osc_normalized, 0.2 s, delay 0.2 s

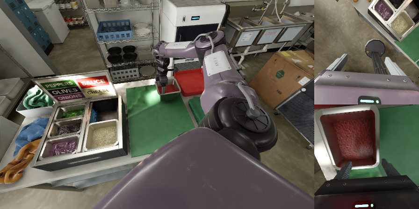R 506 -532 145, 0 0 -100, -82 57 0, 87. L 365 251 535, 0 0 -100, 0 -100 0, 110. Base. Head -47 52. Camera 107 -57 735, 42 -45 -79, -73 -68 0

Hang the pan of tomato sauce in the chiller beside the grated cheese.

[0.003, -0.146, -0.007, 0.000, 0.000, 0.000, -0.59, 0.000, 0.000, 0.000, 0.000, 0.000, 0.000, -1.00, 0.000, 0.000, 0.000, 0.000, 0.000]
